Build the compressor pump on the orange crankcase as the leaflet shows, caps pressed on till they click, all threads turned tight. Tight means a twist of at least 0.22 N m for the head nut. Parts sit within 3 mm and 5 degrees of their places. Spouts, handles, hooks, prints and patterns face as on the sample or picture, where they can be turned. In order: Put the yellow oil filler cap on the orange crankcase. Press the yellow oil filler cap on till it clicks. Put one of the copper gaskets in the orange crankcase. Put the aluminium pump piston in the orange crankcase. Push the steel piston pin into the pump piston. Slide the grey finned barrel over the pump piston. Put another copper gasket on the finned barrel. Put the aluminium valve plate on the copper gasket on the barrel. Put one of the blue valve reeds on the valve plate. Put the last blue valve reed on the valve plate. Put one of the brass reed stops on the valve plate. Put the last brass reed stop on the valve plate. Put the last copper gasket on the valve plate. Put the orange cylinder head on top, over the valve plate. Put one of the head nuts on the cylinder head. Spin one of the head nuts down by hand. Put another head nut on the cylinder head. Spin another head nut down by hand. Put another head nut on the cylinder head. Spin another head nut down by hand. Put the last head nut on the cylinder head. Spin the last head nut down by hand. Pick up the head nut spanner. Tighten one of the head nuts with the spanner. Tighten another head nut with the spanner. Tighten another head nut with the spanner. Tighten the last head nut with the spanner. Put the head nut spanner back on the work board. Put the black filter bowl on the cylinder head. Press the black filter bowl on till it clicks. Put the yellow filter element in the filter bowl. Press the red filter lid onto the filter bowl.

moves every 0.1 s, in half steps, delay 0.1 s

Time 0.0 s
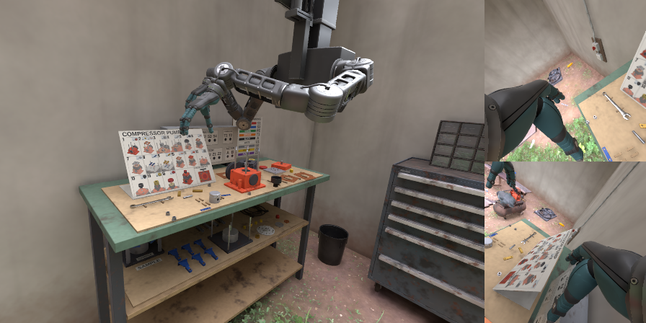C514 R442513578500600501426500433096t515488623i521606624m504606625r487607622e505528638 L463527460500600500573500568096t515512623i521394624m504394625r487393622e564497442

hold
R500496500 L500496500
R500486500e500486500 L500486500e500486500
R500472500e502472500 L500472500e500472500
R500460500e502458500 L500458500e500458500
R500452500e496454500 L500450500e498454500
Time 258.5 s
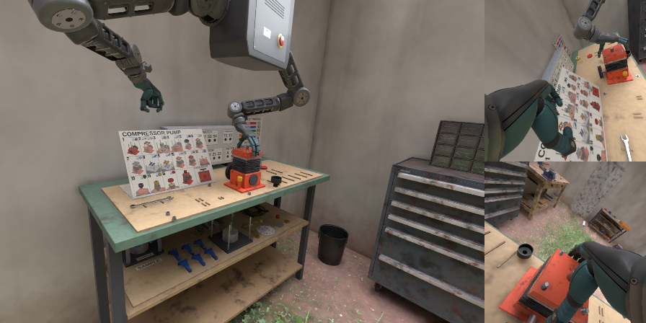C514 R511559543499600501569501427096t516478618i521616618m504615620r487616617e574486578 L410517494499600500471500404030t515484607i516422608m506456574r490460566e407456383

R500452498e506490506
R500444500e506486512
R500452502e504490510
R500468500
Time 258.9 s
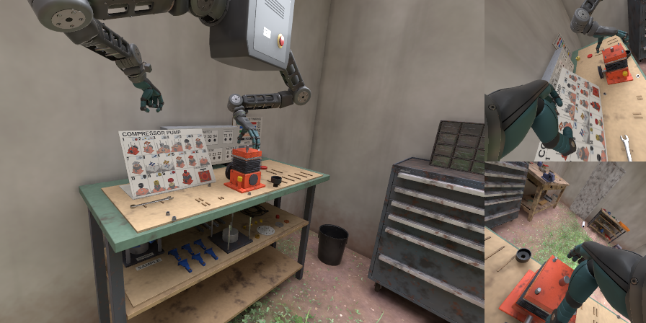C514 R511550543498600501569502427096t516480618i521614619m504615620r487616617e575484579 L410517494499600500471500404030t515484607i516422608m506456574r490460566e407456383

R500484500
R500494500
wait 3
Rt499501501i498499501m500491502r500497501
Rt499503503i496496503m500462497r500479502
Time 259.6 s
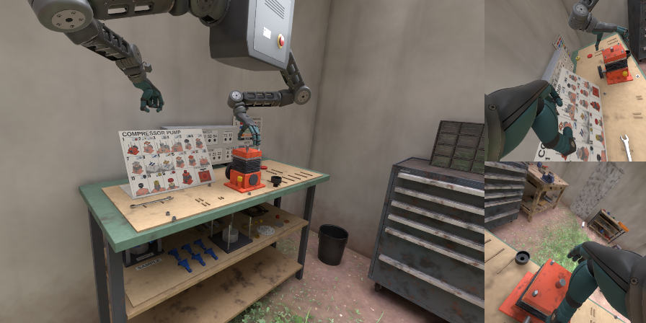C514 R511547543499600501569501427096t516480618i521614619m504615620r487616617e576483580 L410516494499600500471500404030t515484607i516422608m506456574r490460566e407456383

Rt500506504i495493504m501440479r501438487
Rt500507503i496492503m502443459r502432462
Rt500506502m501468458r502455451
Rm501489475r502485467
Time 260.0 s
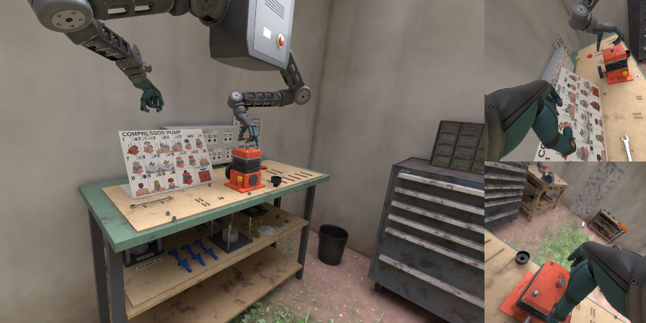C514 R511547543499600501569501427081t515485622i516607623m505555600r488555604e576483580 L410516494499600500471500404030t515484607i516422608m506456574r490460566e407456383

hold
Rr501499494
Rm500500499r500500495
R500496496500494500500t500515501i499483500
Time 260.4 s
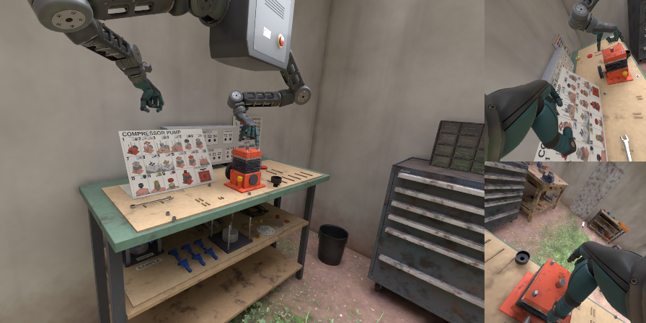C514 R511547543499600501569501427071t515488623i515605623m506544575r490540570e576483580 L410516494499600500471500404030t515484607i516422608m506456574r490460566e407456383

R502488488500486500500t500518498i499481497e481498520
R505478474500472498500t500516495i500484492e465502533
R509474460502458498500t500512488i501487484e449514533
R509478448502448498500t501510485i502489487e435528520
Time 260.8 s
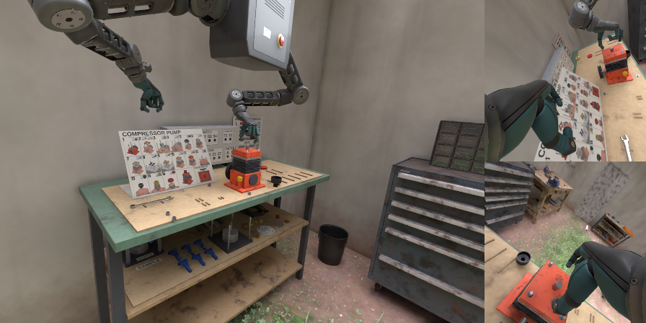C514 R512544540499600501576501435044t515506621i515586620m506544574r490540566e572483583 L410516494499600500471500404030t515484607i516422608m506456574r490460566e407455383

R507490444500444498500t502512488i502490492e428536510
R505504446500442498500t501512494i501491498e422540502
R507516444500442498500t501510498i501495500e420542494
R508524442498442498500t501509499i501495500e418540488
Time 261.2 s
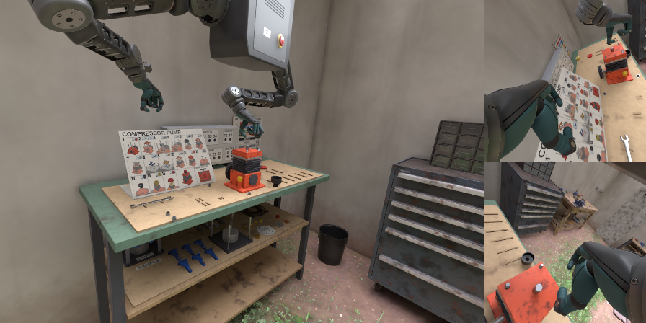C514 R513543528500600502596501473020t517522607i517570607m506544574r490540566e554492585 L410517494499600500471499404030t515484607i516422608m506456574r490460566e407456383

R507532444498444498500t500503500i500499500e410534488
R507544452500450500500t500501498i501492497m500500499r500500498e408526492
R507558462500460500500t500499500i500497500m501500500r500500499e414518494
R505570472498472498500t500501501r500500501e426510496
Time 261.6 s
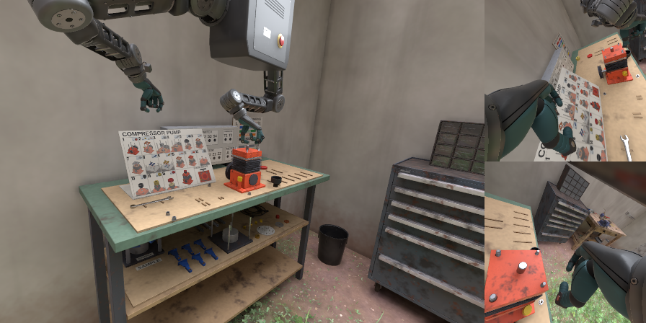C514 R514549518500600501600500506013t517527606i518567607m506544574r490540566e540497584 L410517494499600500471499404030t515484607i516422608m506456574r490460566e407456383

R504576482498482498500t501508498i501493498m500500499r500500499e434504496
R502580488500486500500t502519492i503482491m500500497r500500497e446504493
R502582488500488500500t500500501i499502501m499500501r500500501
R502582486498488500500i498509504m500500502r500500502
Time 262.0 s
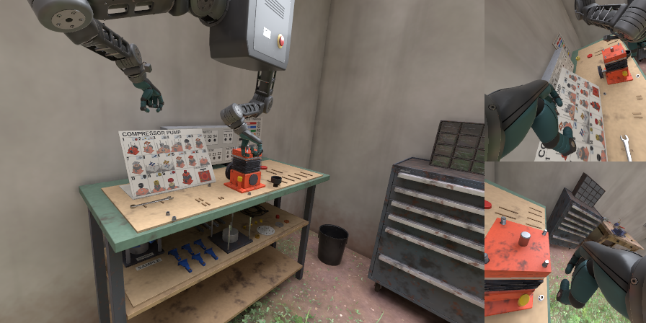C514 R515564514500600502597500523000t518535603i520556604m506544573r490540564e526499582 L410516494499600500471499404030t515484607i516422608m506456574r490460566e407456383

R502580486498488500500t499490504
R502580488500488500500
R502580488500488500500
R502576488498488500500
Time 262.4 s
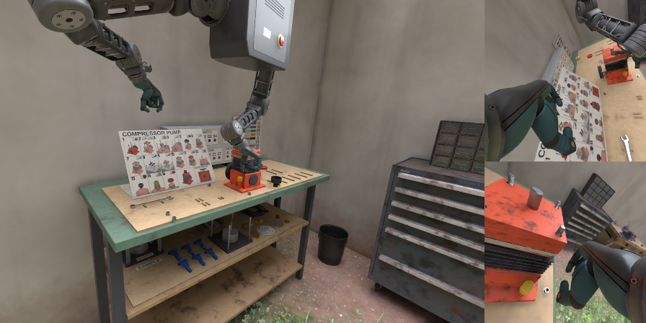C514 R515581512500600501595499531010t517529606i518565608m506544574r490540566e522502576 L410516494499600500471499404030t515484607i516422608m506456574r490460566e407456383

R500566490498490500500
R498550492500492500500
R500534494
R502518496500498500500
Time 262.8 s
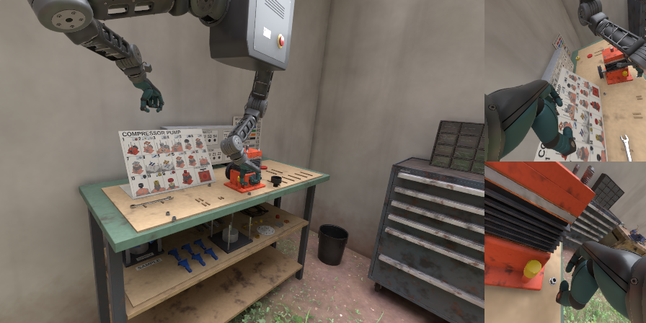C514 R515594510500600501593499538010t517529606i518565608m506544574r490540566e520505569 L410516494499600500471499404030t515484607i516422608m506456574r490460566e407456383

R502508500
hold
hold
hold
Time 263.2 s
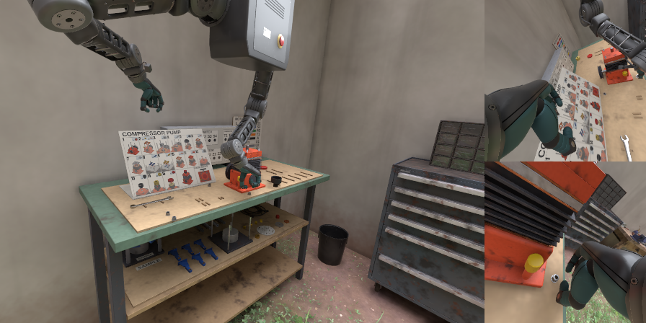C514 R515597509500600501592499539010t517529606i518565608m506544574r490540566e519505567 L410516494499600500471500404030t515484607i516422608m506456574r490460566e407456383

R500508506500498500500
R502518512
R504528516500498502500
R504532516498498502500
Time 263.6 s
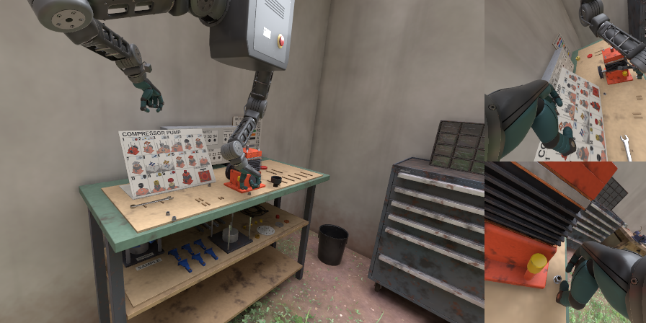C514 R516599511500600501592499540010t517529606i518565608m506544574r490540566e519505567 L410516494499600500471500404030t515484607i516422608m506456574r490460566e407456383

R502532510
R500528504500498500500
R500518498
R500506500
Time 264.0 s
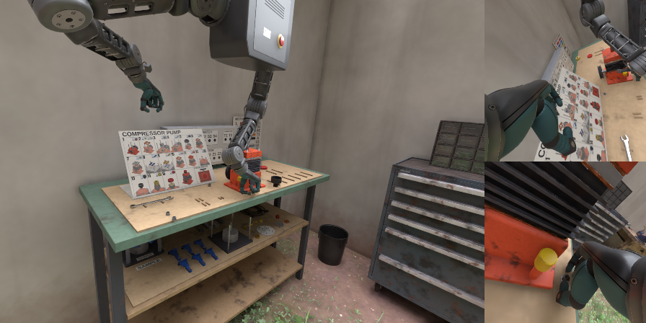C514 R516606512500600501591500541010t517529606i518565608m506544574r490540566e519506565 L410517494499600500471499404030t515484607i516422608m506456574r490460566e407456383

hold
hold
Rt500505500i500495500
hold
Ri500495500
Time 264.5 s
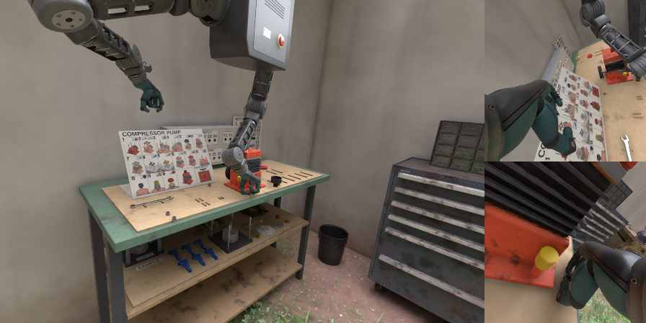C514 R516606513500600501591500541005t517532606i518562608m507544574r490540566e519506565 L410516494499600500471500404030t515484607i516422608m506456574r490460566e407456383

Ri501495500
Rt500497500i500499500
Rt501499499i501497498m500500499r500500499
Rt501503498i501496497m500500497r500500497
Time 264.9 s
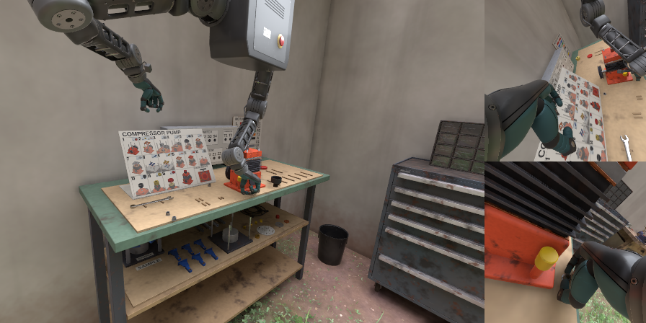C514 R516606513500600501591500541005t517532606i518560608m507544574r490540566e519506565 L410516494499600500471500404030t515484607i516422608m506456574r490460566e407456383

Rt501506498i501493497
Ri501495498m500500497r500500497
Rt500505499i501494498m500500497r500500497
Rm500500497
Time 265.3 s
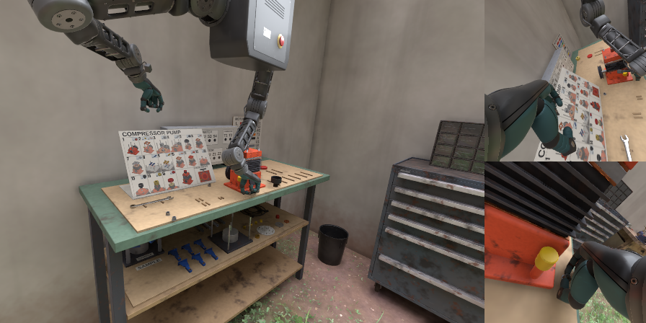C514 R516606513500600501591500541002t518533606i519558607m507544571r490540563e519506565 L410516494499600500471500404030t515484607i516422608m506456574r490460566e407456383

R500492500t500505498m500500497r500500497
R500482500i501494497m500500497
R500468500t500506497i501493496m500500497r500501497
R500458500
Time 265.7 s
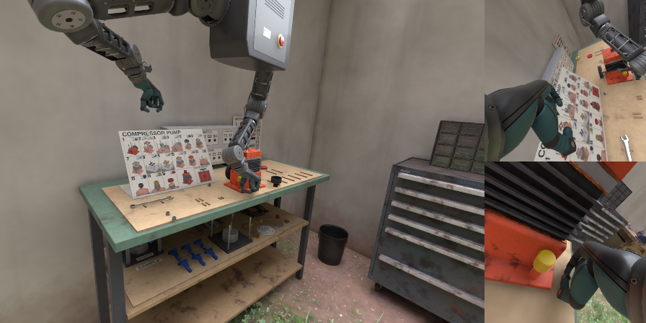C514 R516603512500600501591500541002t518534606i519558608m507544567r490540559e519506566 L410517494499600500471500404030t515484607i516422608m506456574r490460566e407456383

R500452500m500500497r500501498
R500454500
R500466500m500501498r500501499
R500478500
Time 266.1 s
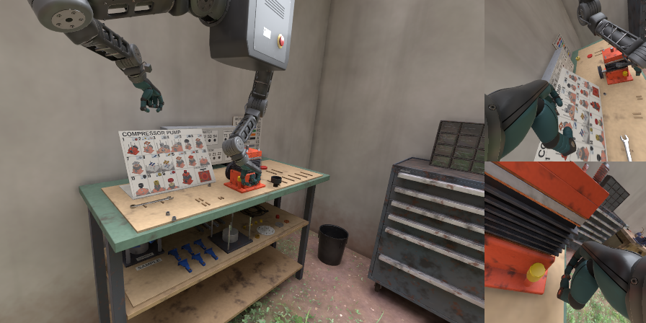C514 R516594512500600500591500541002t518534606i518558608m507544564r490542557e520504571 L410516494499600500471500404030t515484607i516422608m506456574r490460566e407456383

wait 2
R500500500
hold
R500498500
R500488502
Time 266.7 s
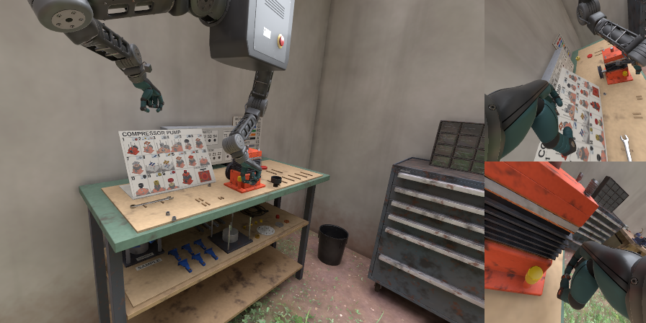C514 R516592512500600501591500541002t518534606i518558608m507545563r490542557e520504572 L410516494499600500471500404030t515484607i516422608m506456574r490460566e407456383

R498474504
R498452506
R496432508500502500500
R496418510
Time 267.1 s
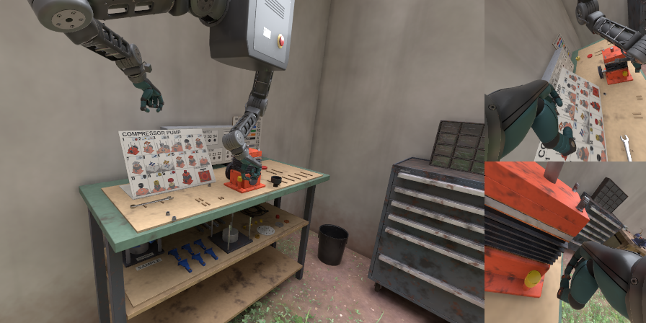C514 R516587513500600501591500541002t518534606i518558608m507545563r490542557e521502575 L410516494499600500471500404030t515484607i516422608m506456574r490460566e407456383

R496414512
R496412512
R496412512e479478531
R496412512e457472533
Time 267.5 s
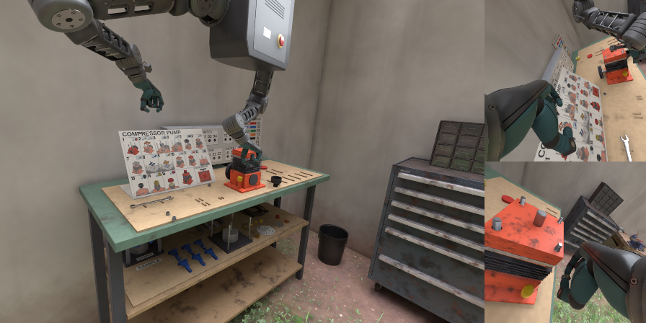C514 R515567515499600500592500540002t518534606i518558608m507545563r490542556e520498583 L410517494499600500471500404030t515484607i516422608m506456574r490460566e407456383

R494414514e443464535
R491418526502502498500e445456541
R485432538e447446549
R483480546500502498500e455446547
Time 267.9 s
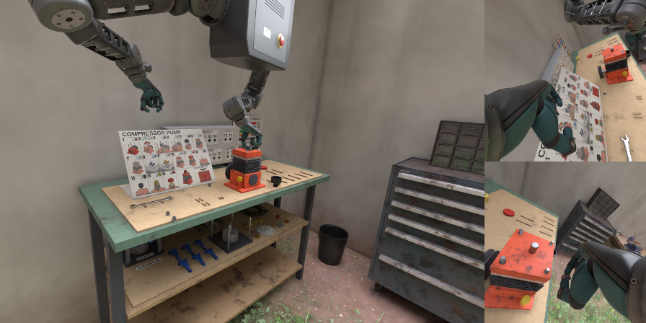C514 R513552518499600501592501540002t518534606i518558608m507545563r490542556e512492589 L410516494499600500471500404030t515484607i516422608m506456574r490460566e407455383

R483526544500502498500e473458535
R489534528e489478520
R496514512
hold
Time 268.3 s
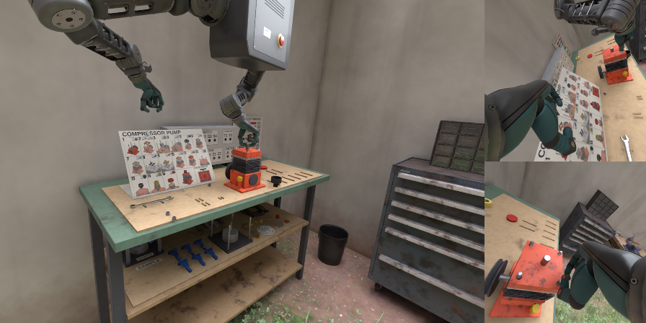C514 R510552527500600501592500538002t518534606i518558608m507545563r490542556e506483596 L410516494499600500471500404030t515484607i516422608m506456574r490460566e407455383

R500500500
hold
R498502498
R498504496500500502500t499505498r500501499
R498508496
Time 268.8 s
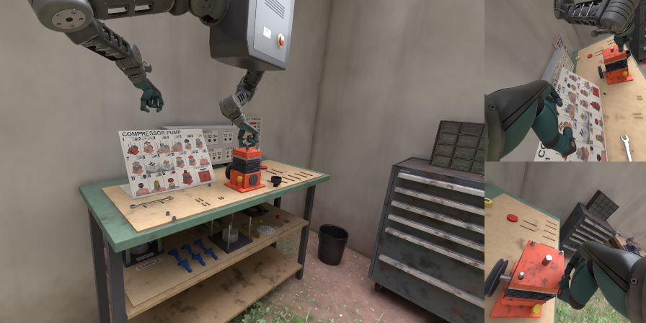C514 R510553527500600501592500538002t518534606i518558608m507545563r490542556e506483596 L410516494499600500471500404030t515484607i516422608m506456574r490460566e407455383

R500510498
R500510500
R500508500
R500508500
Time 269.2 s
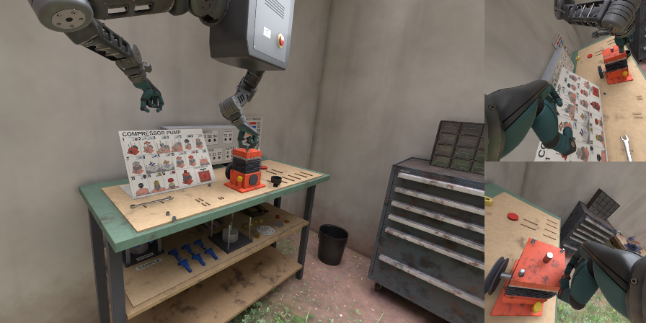C514 R510554526499600501592500538002t518534606i518558608m507545563r490543556e506484596 L410516494499600500471500404030t515484607i516422608m506456574r490460566e407455383

R500510500
R500514500
R500516500
hold
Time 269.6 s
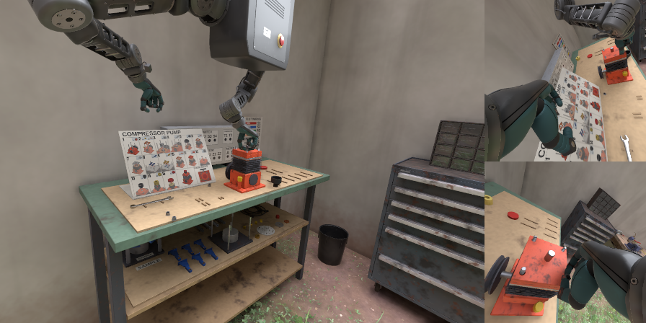C514 R510557526499600501592500538002t517534606i518558608m507545563r490543556e506484595 L410516494499600500471500404030t515484607i516422608m506456574r490460566e407455383

R500504500
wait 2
R500504498498546500500
R500502498498592500500
R498502498500618500500
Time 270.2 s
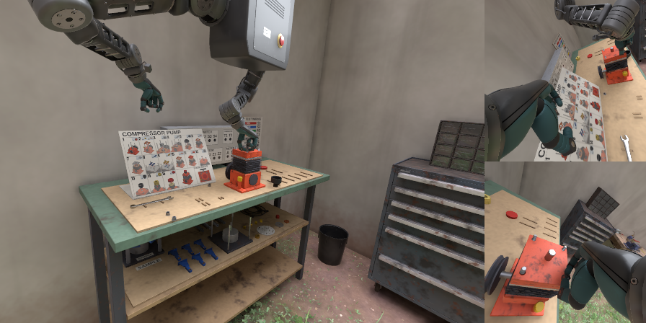C514 R510557526499600501596500530002t518534606i518558607m507545563r490543556e508484596 L410517494499600500471499404030t515484607i516422608m506456574r490460566e407455383

R498502498500620500500
R498502500500620500500
R498502500498620502500
R498502500500620502500
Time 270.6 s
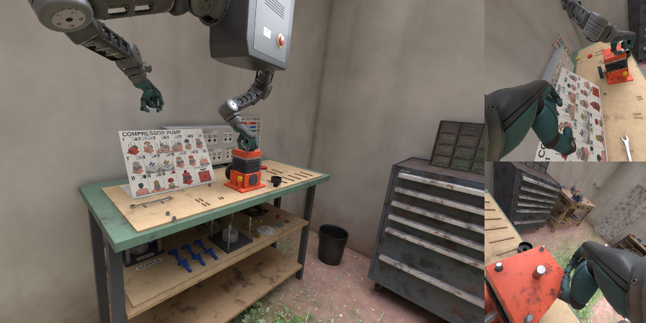C514 R510557526500600501587500450002t517534606i518558607m507545563r490543556e529478605 L410516494499600500471500404030t515484607i516422608m506456574r490460566e407455383

R498502500500620500500
R498502502498620500500
R498502502498618502500
R500502502500602500500
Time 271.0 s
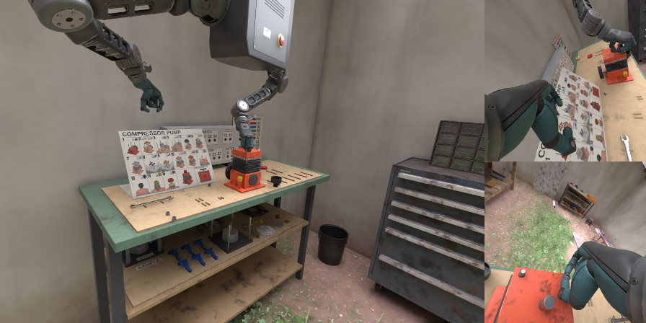C514 R509558527500600501521501402002t517534606i518558607m507545563r490543556e552467609 L410516494499600500471500404030t515484607i516422608m506456574r490460566e407455383

R500502502498584500500
R500502502498574500500
R500502502500570500500
R500502502500566500500
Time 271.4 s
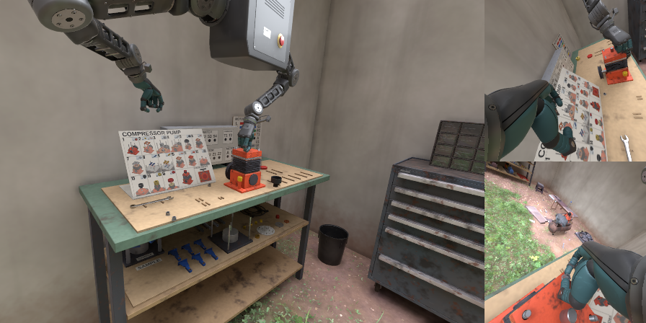C514 R509558527500600500460500408002t517534606i518558607m507545563r490543556e565460607 L410517494499600500471500404030t515484607i516422608m506456574r490460566e407455383

R500502502500564500500
R502502500500564500500
R502502500500568500500
R502502500500572500500e559508444
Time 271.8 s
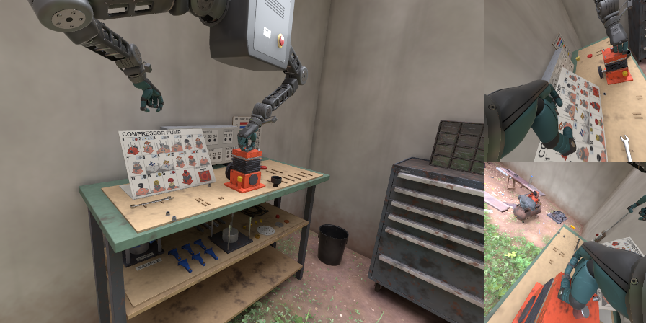C514 R510558527500600500420500439002t517534606i518558608m507545563r490543556e579459598 L410516494499600500471500404030t515484607i516422608m506456574r490460566e407455383

R502502502500574500500
R502502502500588500500
R502502502500604500500e565530392
R504502502500616500500e547542391
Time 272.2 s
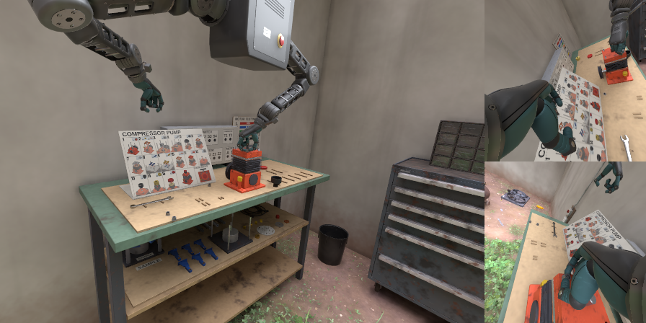C514 R510558527500600500402500482002t517534606i518558608m507545563r490543556e588461587 L410516494499600500471500404030t515484607i516422608m506456574r490460566e407455383

R504502500500620500500e531550385
R504502500500620498500e517556380
R504502498500618498500e509554368
R504502498500586498500
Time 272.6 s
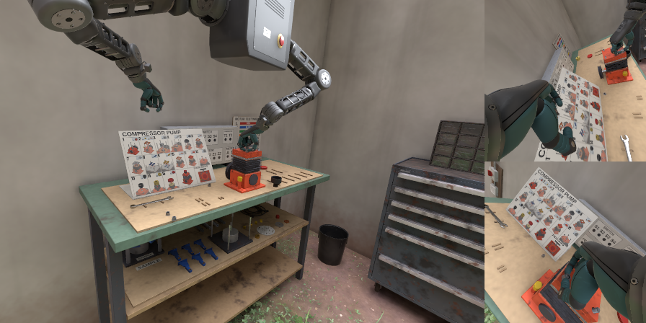C514 R510558527499600500420499559002t517534606i518558608m507545563r490543556e595470565 L410516494499600500471499404030t515484607i516422608m506456574r490460566e407455383

R502502498502544498500
hold
R502502498500502498500
hold
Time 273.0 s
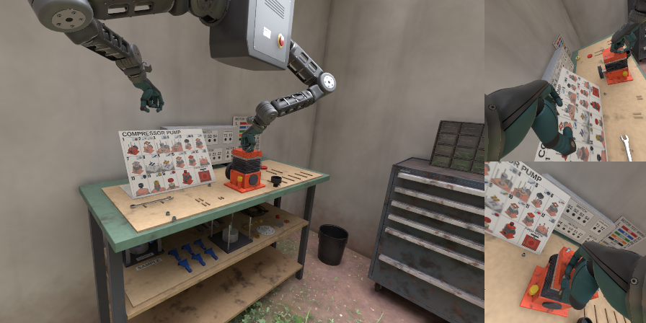C514 R511558527500600501448499586002t517534606i518558608m507545563r490543556e595475550 L410516494499600500471499404030t515484607i516422608m506456574r490460566e407456383

hold
Rt501504499i501495498
Rt500501500i500499500
Rt500498500i500501500
Rt500497500i500503500
hold
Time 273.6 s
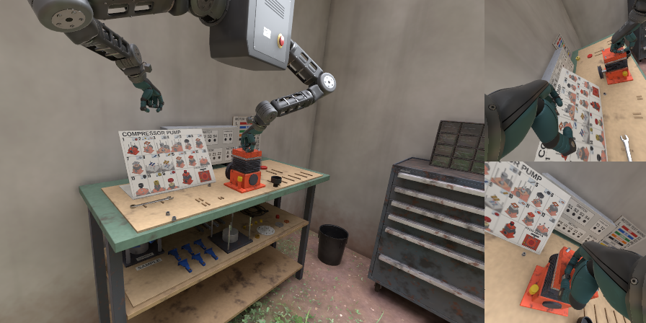C514 R511558527500600501448500586004t517533606i518559608m507545563r490543556e595475550 L410516494499600500471500404030t515484607i516422608m506456574r490460566e407456383

Rt500499500
R500500500500486500500
R498500502500446500500t500501500
R498500504500410500500i499500501
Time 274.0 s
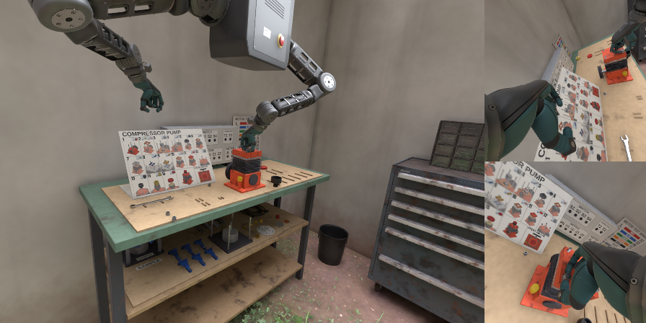C514 R511558527501600501442500582007t517531606i518561607m507545563r490543556e595475551 L410516494499600500471499404030t515484607i516422608m506456574r490460566e407456383

R498500504500390500500i499500500
R498500500498386500500i499501500m500499505r500498504e456456645
R498500500498386500500i500501500
R498500500498390500500
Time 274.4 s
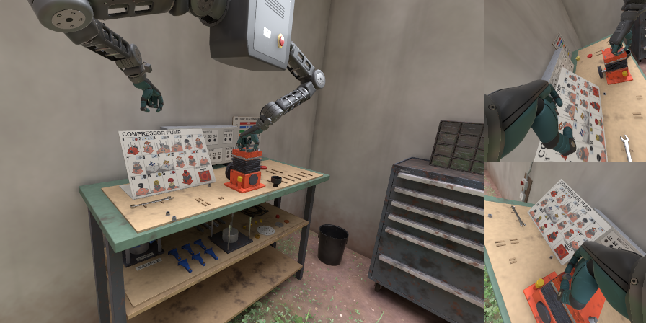C514 R510558527501600501400501510006t517532606i518562608m507544567r490542559e588465584 L410517494499600500471500404030t515484607i516422608m506456574r490460566e407456383

R498498498498398500500r500500502
R498498498498404502500m500500503r500499504
R498498500498416502500m500500505r500499505
R498498500498426500500r500499504
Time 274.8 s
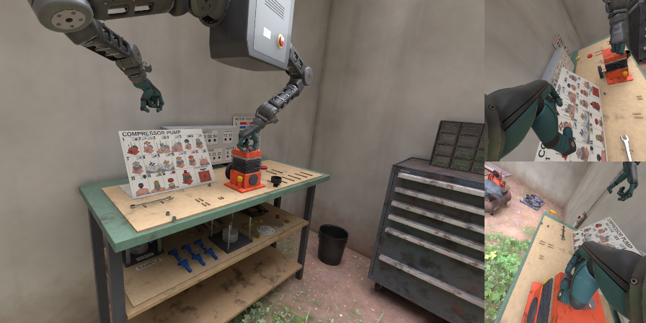C514 R510558527500600502413501451006t517532606i518562608m507543569r490541562e580460596 L410516494499600500471499404030t515484607i516422608m506456574r490460566e407456383

R498500500498434500500m500500503r500500503
R498500500498434500500
R500500500498434498500t501500500
R498500498498432498500
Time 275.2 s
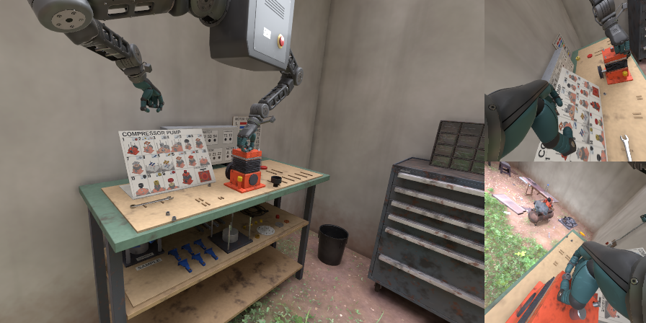C514 R510558527500600501444501417006t517532606i518562608m507543573r490540566e569459605 L410517494499600500471499404030t515484607i516422608m506456574r490460566e407456383

R500500496498428500500
R500500496500416500500m500500501
R500500498500402500500
R500498498498392498500
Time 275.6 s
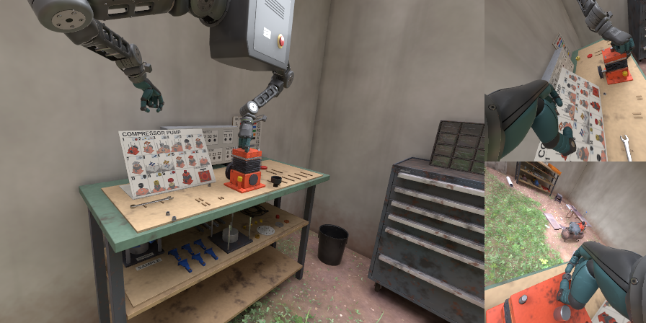C514 R509558527500600501495501400006t518532606i518562608m507543574r490540566e557462610 L410517494499600500471499404030t515484607i516422608m506456574r490460566e407456383

R500498498498388498500e394548497
R502500496500386498500
R500500498500386500500
R502500498500386498500
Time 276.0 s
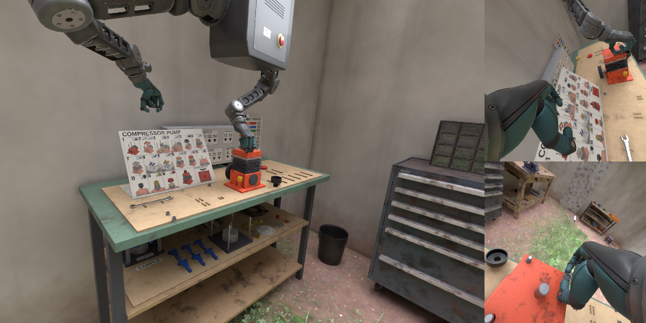C514 R509558526500600501567500426006t518532606i518562608m507543574r490541566e537471610 L410516494499600500471499404030t515484607i516422608m506456574r490460566e407455383

R500500500500386498500
R500502498500386500500e381534453
R500500498500386500500
R500500500500386500500
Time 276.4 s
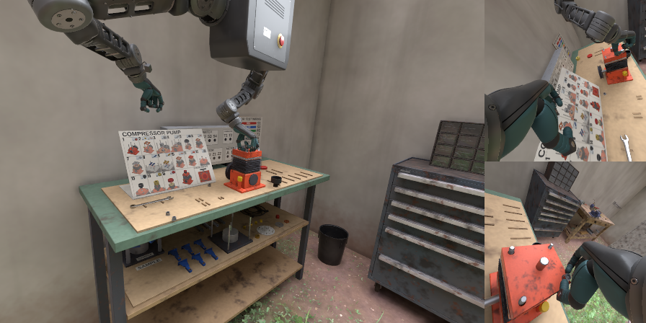C514 R510558526501600500600499506006t518531606i518562608m507543574r490541566e508480600 L410517494499600500471499404030t515484607i516422608m506456574r490460566e407456383

R500500500500386500500
R500500500500388500500
R500500500500390500500
R500500500500424502500
